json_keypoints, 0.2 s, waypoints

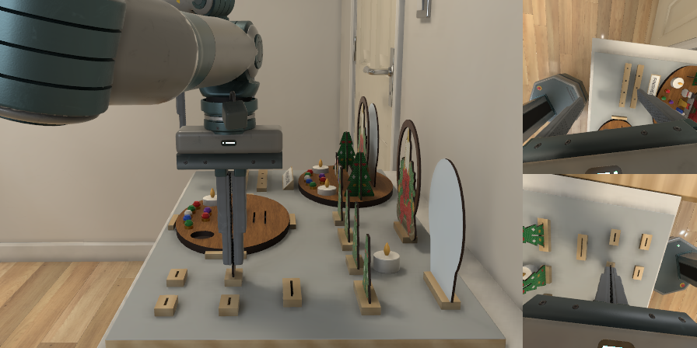R 500 -360 54, 0 0 -100, -91 42 0, 2. L 649 121 136, 0 0 -100, 98 -17 0, 128. Camera 247 -1041 343, 39 89 -24, 92 -40 -2
{"right": {"points": [499.8, -360.1, 173.9, 509.6, -364.8, 53.9, 489.5, -355.4, 53.9]}, "left": {"points": [649.4, 121.0, 255.9, 722.0, 108.6, 135.7, 576.5, 134.3, 136.0]}}

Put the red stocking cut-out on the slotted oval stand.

{"right": {"points": [500.0, -359.6, 178.2, 509.1, -364.0, 58.2, 490.6, -355.4, 58.2]}, "left": {"points": [649.5, 121.4, 255.7, 722.0, 108.8, 135.6, 576.5, 134.5, 135.9]}}
